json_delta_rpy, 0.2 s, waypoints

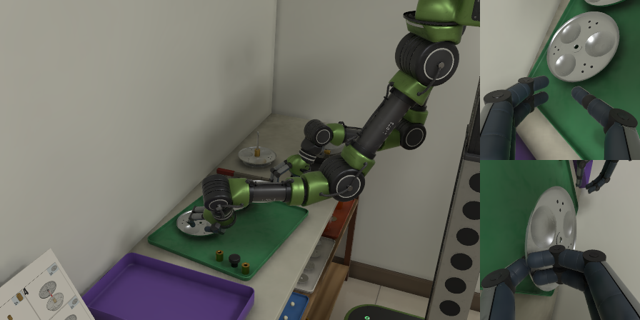R 501 170 105, 62 66 -43, 29 31 90, 0, tips 0 -28 147, 12 -22 114, -12 -22 115. L 614 436 80, 67 -36 -65, -74 -33 -58, 29, tips 0 24 146, 12 -23 147, -12 -22 147. Base. Camera 6 1626 964, 34 -83 -45, -92 -39 2

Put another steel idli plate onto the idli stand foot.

{"right": {"position": {"x": 10.7, "y": -71.2, "z": 10.2}, "rotation": {"roll": -0.1, "pitch": -0.3, "yaw": -0.5}, "thumb": {"thumb_x": 0.0, "thumb_y": 7.0, "thumb_z": -1.7}, "index": {"index_x": 0.0, "index_y": -3.0, "index_z": -2.8}, "middle": {"middle_x": 0.0, "middle_y": -3.5, "middle_z": -3.5}}, "left": {"position": {"x": 6.7, "y": 4.6, "z": -3.2}, "rotation": {"roll": -6.0, "pitch": 3.1, "yaw": 10.8}, "grip": 0.24, "thumb": {"thumb_x": 0.0, "thumb_y": -0.1, "thumb_z": 0.0}, "index": {"index_x": 0.0, "index_y": -0.1, "index_z": -0.1}, "middle": {"middle_x": 0.0, "middle_y": -0.5, "middle_z": -0.1}}, "base": {"forward": -0.1, "left": 0.3, "turn_left": 0.0}}
